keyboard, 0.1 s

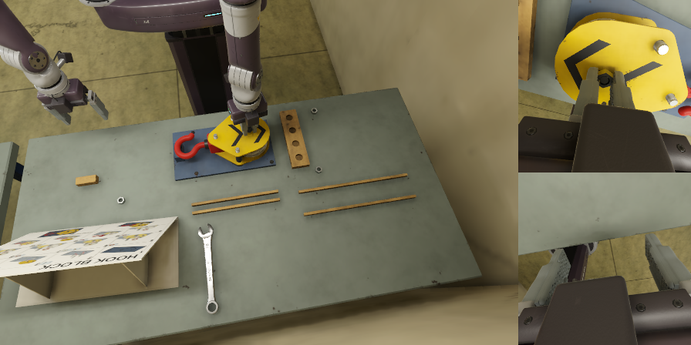R -492 671 465, 0 100 0, -99 0 -16, 94. L -33 713 450, 0 100 -1, -94 -1 -35, 18. Base. Camera 816, 0 92 40, 100 0 0

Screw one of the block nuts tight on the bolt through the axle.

L> e12 x18
